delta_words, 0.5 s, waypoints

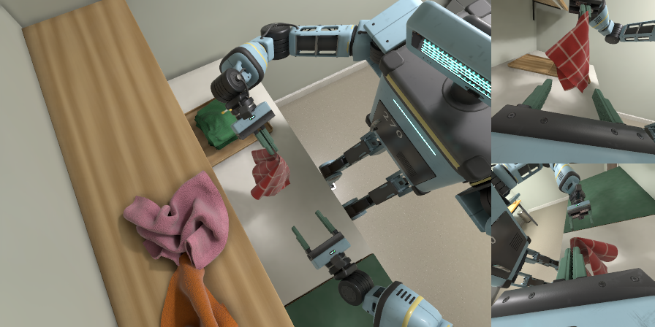R 76 703 301, 58 48 -66, -79 12 -60, 3. L 187 828 117, -53 15 84, 85 -1 53, 77. Base. Camera 1044, 0 94 35, 100 0 0

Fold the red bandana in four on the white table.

R left 1 down 1 away 2 tipnear 3 cw 1 tipright 1 close 3 L left 1 up 3 tipnear 1 cw 1 B500500500
